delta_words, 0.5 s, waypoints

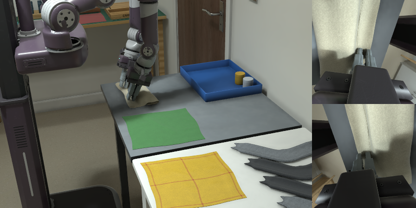R -136 745 1627, -39 92 6, 90 37 24, 10. L -175 746 1759, -31 92 -24, -90 -37 -24, 11. Base. Camera 766, -2 43 90, 100 5 0

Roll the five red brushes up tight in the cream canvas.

R left 11 down 2 near 3 close 1 L left 10 near 3 open 1
